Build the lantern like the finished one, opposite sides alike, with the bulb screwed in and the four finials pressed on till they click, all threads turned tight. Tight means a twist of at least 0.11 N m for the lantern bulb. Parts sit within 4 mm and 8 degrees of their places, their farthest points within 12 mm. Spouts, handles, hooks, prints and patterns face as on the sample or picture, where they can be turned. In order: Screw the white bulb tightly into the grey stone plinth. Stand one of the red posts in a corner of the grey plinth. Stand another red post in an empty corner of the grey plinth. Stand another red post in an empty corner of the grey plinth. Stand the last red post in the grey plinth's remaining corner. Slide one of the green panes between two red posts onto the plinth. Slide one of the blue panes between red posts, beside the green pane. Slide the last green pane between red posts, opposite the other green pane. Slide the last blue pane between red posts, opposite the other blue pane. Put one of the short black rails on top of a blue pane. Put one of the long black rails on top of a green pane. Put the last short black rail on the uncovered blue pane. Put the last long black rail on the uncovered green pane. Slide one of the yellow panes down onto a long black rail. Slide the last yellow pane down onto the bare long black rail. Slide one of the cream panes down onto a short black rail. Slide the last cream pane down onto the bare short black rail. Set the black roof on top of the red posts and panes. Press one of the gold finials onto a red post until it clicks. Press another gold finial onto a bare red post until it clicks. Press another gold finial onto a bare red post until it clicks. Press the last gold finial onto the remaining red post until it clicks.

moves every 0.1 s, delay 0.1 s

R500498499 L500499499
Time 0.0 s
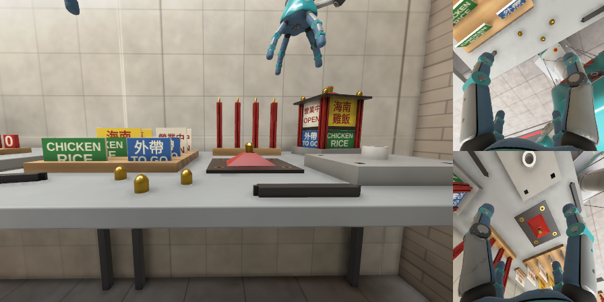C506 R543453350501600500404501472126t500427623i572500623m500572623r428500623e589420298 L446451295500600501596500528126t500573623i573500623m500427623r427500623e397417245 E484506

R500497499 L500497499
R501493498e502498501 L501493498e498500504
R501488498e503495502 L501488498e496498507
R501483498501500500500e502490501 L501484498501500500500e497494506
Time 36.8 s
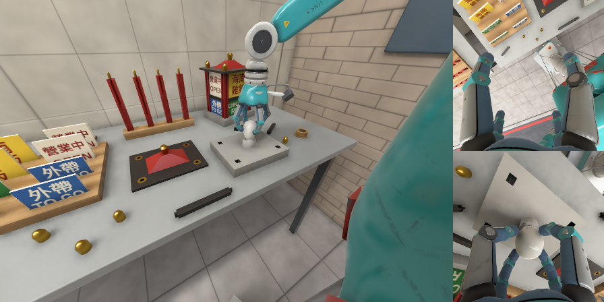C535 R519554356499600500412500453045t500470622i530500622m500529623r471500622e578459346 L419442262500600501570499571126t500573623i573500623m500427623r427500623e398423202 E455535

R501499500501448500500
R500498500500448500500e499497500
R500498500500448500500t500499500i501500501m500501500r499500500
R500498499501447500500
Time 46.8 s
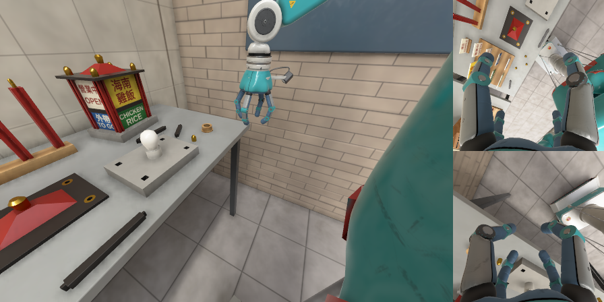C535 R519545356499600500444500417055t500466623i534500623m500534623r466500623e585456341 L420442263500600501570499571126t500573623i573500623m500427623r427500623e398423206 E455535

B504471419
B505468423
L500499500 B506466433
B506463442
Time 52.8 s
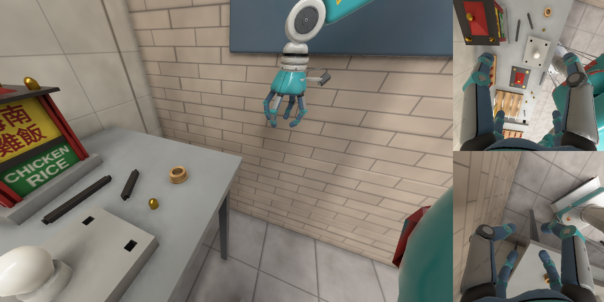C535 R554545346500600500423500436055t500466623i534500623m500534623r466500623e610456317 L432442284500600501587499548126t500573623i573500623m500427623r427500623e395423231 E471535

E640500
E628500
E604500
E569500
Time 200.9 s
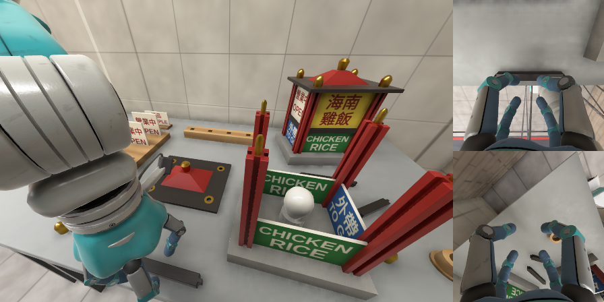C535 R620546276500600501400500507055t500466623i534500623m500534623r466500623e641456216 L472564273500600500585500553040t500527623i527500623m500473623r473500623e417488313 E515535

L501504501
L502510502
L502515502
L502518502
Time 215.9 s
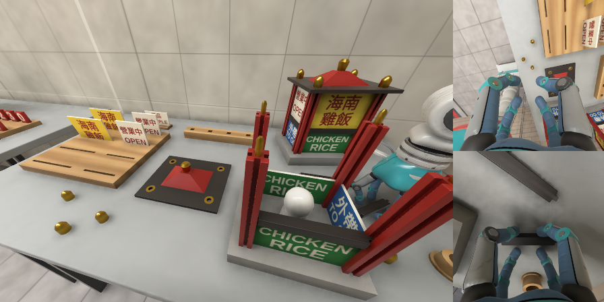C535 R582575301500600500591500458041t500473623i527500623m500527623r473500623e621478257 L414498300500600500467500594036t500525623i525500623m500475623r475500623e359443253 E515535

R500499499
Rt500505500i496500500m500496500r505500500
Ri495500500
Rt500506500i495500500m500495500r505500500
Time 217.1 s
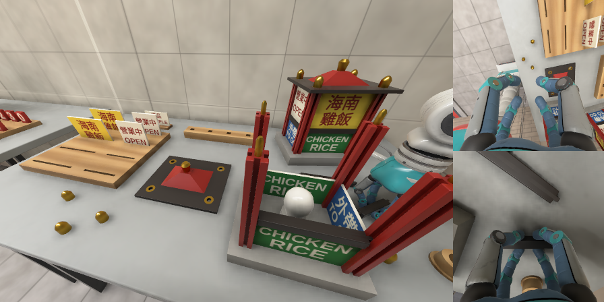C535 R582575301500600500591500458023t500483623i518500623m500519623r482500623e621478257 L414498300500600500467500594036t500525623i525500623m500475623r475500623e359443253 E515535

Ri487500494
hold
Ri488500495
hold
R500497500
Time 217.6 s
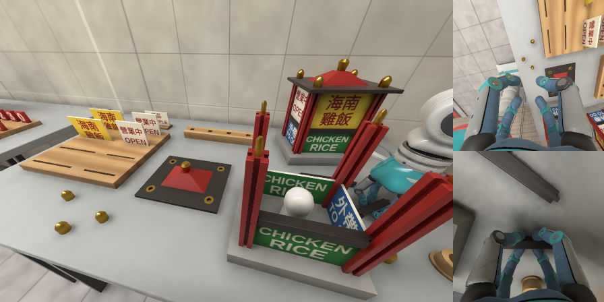C535 R582575300500600500591500458021t500483623i517500623m500518623r482500623e621478257 L414498300500600500467500594036t500525623i525500623m500475623r475500623e359443253 E515535

R500490500
R500481499
R499468499
R499456499
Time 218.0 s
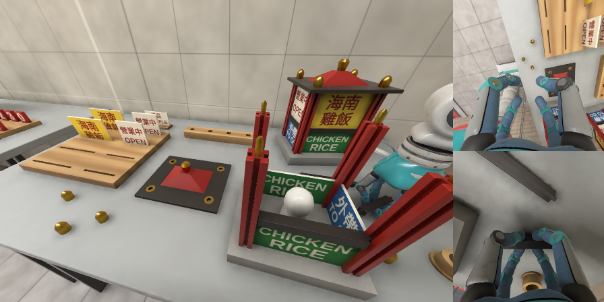C535 R582570300500600500591500458021t500483623i517500623m500518623r482500623e622473256 L414498300500600500467500594036t500525623i525500623m500475623r475500623e359443253 E515535

R498448499
R497445498
R495445497500497500500
R493448497500494500500e501471493
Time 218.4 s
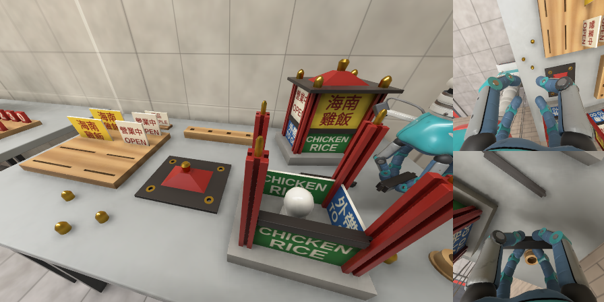C535 R581548300500600501591500458021t500483623i517500623m500518623r482500623e626460252 L414498300500600500467500594036t500525623i525500623m500475623r475500623e359443254 E515535

R491455496499488500500e499475495
R489461495499484500500e498479496
R485467493500482500500
R482471492500481500500
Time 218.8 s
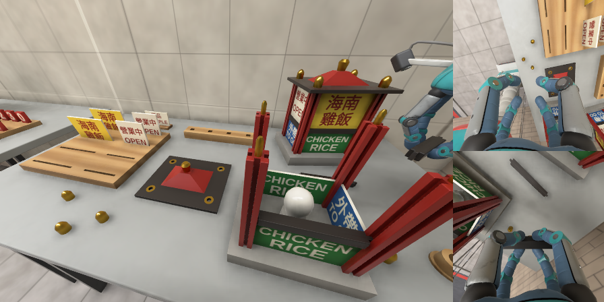C535 R577529298500600500597500476021t500483623i517500623m500518623r482500623e625450250 L414498300500600500467500594036t500525623i525500623m500475623r475500623e359443253 E515535

R480475491500481500500
R479477491500481500500
R479480491500482500500
R478481490500482500500
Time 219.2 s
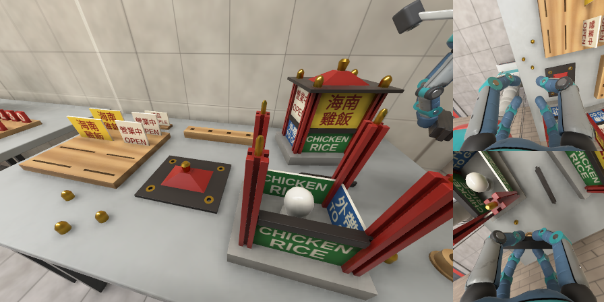C535 R568519295500600500600500504021t500483623i517500623m500518623r482500623e622446251 L414498300500600500467500594036t500525623i525500623m500475623r475500623e359443253 E515535

R478482490500481500500
R478483490500481500500
R480486491499482500500
R482489492499482500500e490493507
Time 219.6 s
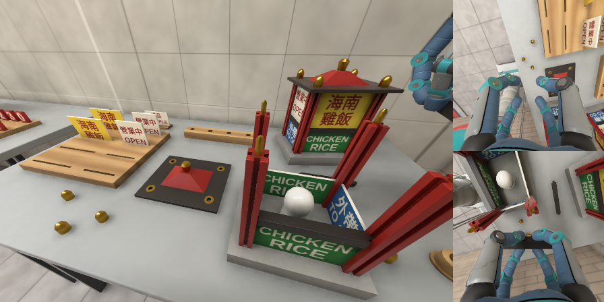C535 R559512291500600500595500532021t500483623i517500623m500518623r482500623e619443254 L414498300500600500467500594036t500525623i525500623m500475623r475500623e359443254 E515535

R483492492500484500500
R483496492500487500500
R486503494500492500500
R490510496
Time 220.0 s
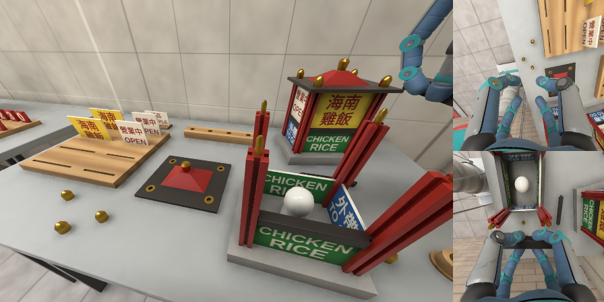C535 R551510288500600500586500552021t500483623i517500623m500518623r482500623e615441257 L414498300500600500467500594036t500525623i525500623m500475623r475500623e359443254 E515535

R495508498i488499494m499488494r513499494
Ri488499494m499488494r513499494
R500499499i488499494m499488494r513499494
Ri488499494m499488494r513499494
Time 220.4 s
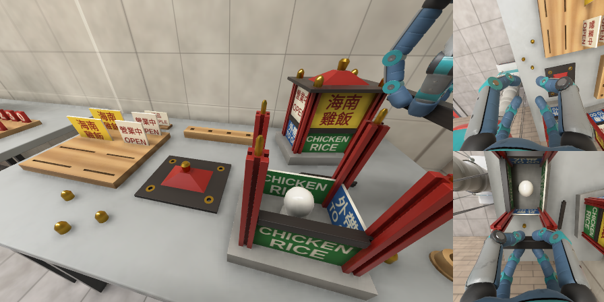C535 R550513287500600500585500553021t500483623i517500623m500518622r482500623e614443258 L414498300500600500467500594036t500525623i525500623m500475623r475500623e359443253 E515535

Ri488499494m499488494r513499494
Ri488499494m499488494r513499494
R500500499i488499494m498488494r513499494
R500502498i488499494m498488495r513499494
R500503497500500499500i488499494m498488495r513499494
R500503496i488499494m498488494r513499494
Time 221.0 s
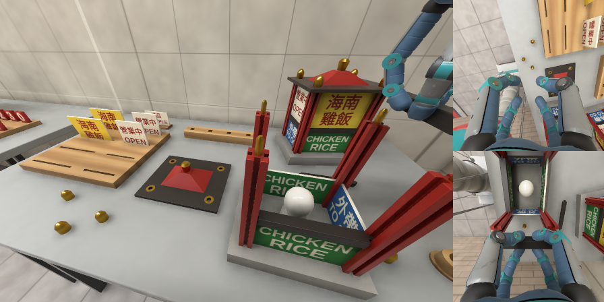C535 R550514287500600500585500553021t500483623i517500623m500518622r482500623e614443258 L414498300500600500467500594036t500525623i525500623m500475623r475500623e359443253 E515535

R499503496500500499500i488499494m498488494r513499494
R499504496i488499494m498488494r513499494
R500504497500500499500i488499494m498488494r513499494
R500504498i488499494m498488494r513499494
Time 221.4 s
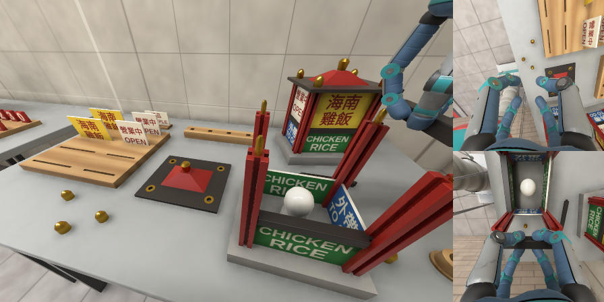C535 R549516285502600500585499553021t500483623i517500623m500518622r482500623e614444259 L414498300500600500467500594036t500525623i525500623m500475623r475500623e359443253 E515535

R500504499i488499494m498488494r513499494
R500504499i488499494m498488494r513499494
R500504499i488499494m498488495r513499494
R500504499i488499494m498488495r514499494
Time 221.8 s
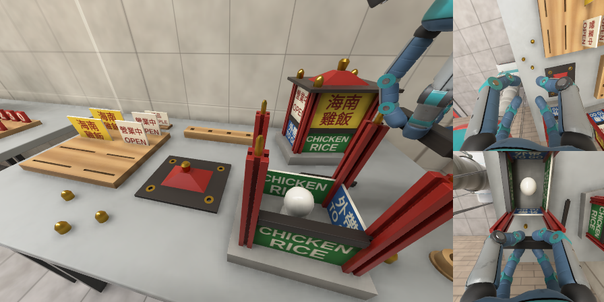C535 R550518285502600500585499552021t500483623i517500623m500518622r482500623e614445260 L414498300500600500467500594036t500525623i525500623m500475623r475500623e359443253 E515535

R499504500i488499494m498488495r514499494
R499505500i488499494m498488494r513499494
R500505500i489499494m498488494r513499494
R500504499i489499494m498488494r514499494
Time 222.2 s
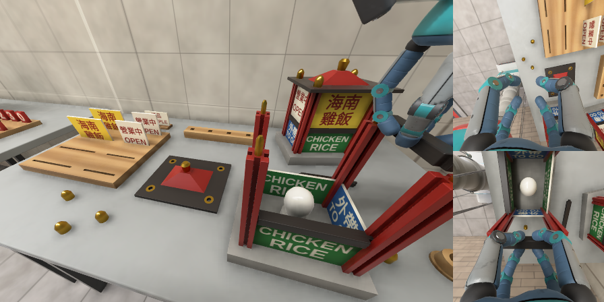C535 R549521285502600500585499553021t500483623i517500622m500518622r482500623e613446260 L414498300500600500467500594036t500525623i525500623m500475623r475500623e359443253 E515535

R500504499i489499494m498488494r514499493
R500504499i489499495m498488495r514499494
R500503499i489499495m498489495r514499494
Ri489499495m498489495r514499494
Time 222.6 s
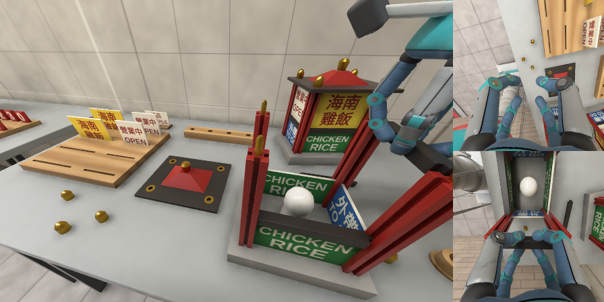C535 R549523285502600500585499553021t500483623i517500622m500518622r482500623e613448261 L414498300500600500467500594036t500525623i525500623m500475623r475500623e359443253 E515535

Ri489499495m498489495r514499494
Ri489499495m498489495r513499494
Ri489499495m498489495r513499494
R500503500i489499495m498489494r514499493
R500511500i489499495m498489494r514499493
R500521500i489499495m498489494r514499493e496510506
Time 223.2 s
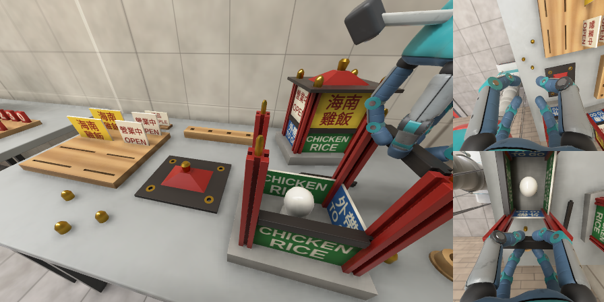C535 R549525285502600500585499553021t500483623i517500622m500518622r482500623e613449262 L414498300500600500467500594036t500525623i525500623m500475623r475500623e359443254 E515535

R500529500i489499495m498489495r513499493
R500533500i489499495m498489495r513499493
R500535500i489499495m498489495r513499493
R500532500500500500500i489499495m498489495r513499494
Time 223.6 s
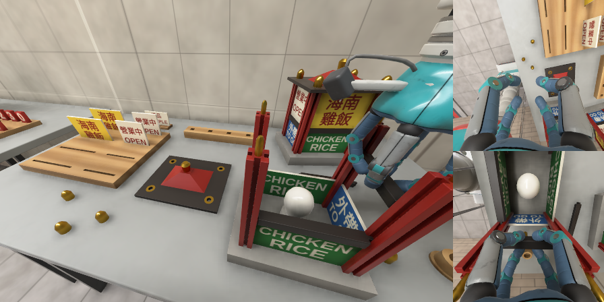C535 R549540285502600499585499553021t500483623i517500622m500518622r482500623e612457265 L414498300500600500467500594036t500525623i525500623m500475623r475500623e359443253 E515535

R500526500i489499495m498489495r513499494
R500519500i489499495m498489495r513499494
R500515500i489499495m498489495r513499494
R500509500i489499495m498489495r513499494
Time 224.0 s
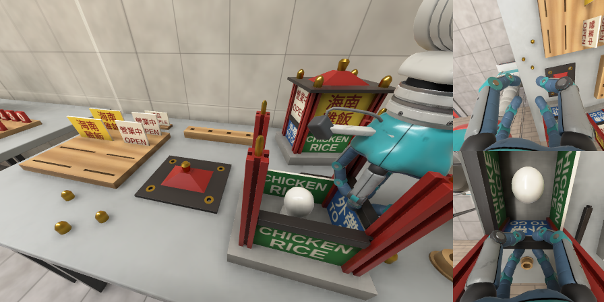C535 R549549285502600499585499553021t500483623i517500622m500518622r482500623e611464266 L414498300500600500467500594036t500525623i525500623m500475623r475500623e359443253 E515535

Ri489498495m498489495r513498494
Ri489498495m498489495r513499494
Ri489498495m498489495r513498494
Ri489498495m498489495r513498494
R500499500i489498495m498489495r513498494
Ri489498495m498489495r513498494
Ri489498495m498489495r513498494
Ri489498495m498489495r513498494
Ri489498495m498489495r513498494
Ri489498495m498489495r513498494
Ri489498495m498489495r513498494
Ri489498495m498489495r513498494
Rt500506497i493499497m498492497r510499496
Rt500502499i498500499m499498499r503500499
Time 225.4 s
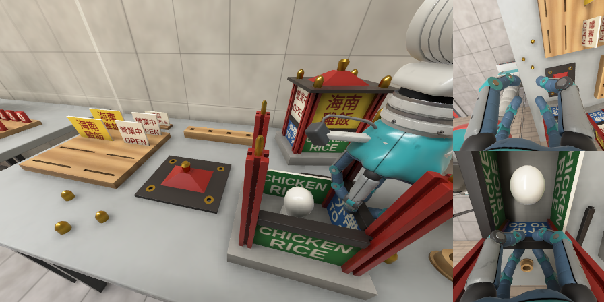C535 R549550285502600499585499553021t500483623i517500622m500518622r482500623e611464267 L414498300500600500467500594036t500525623i525500623m500475623r475500623e359443254 E515535

Rt500499500i501500500m500501500r499500500
Rt500498500i502500500m500502500r498500500
Rt500497500i503500500m500503500r497500500
Rt500495500i505500500m500504500r496500500
Rt500494500i506500500m500506500r495500500
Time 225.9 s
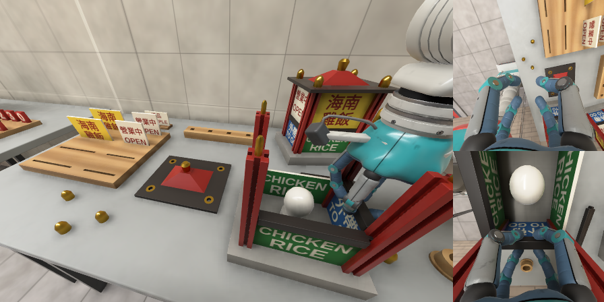C535 R549550285502600499585499553029t500479623i521500622m500521622r479500623e611465267 L414498300500600500467500594036t500525623i525500623m500475623r475500623e359443253 E515535

Rm500505501
Ri503500501m500502501
hold
R500496499
R500490499
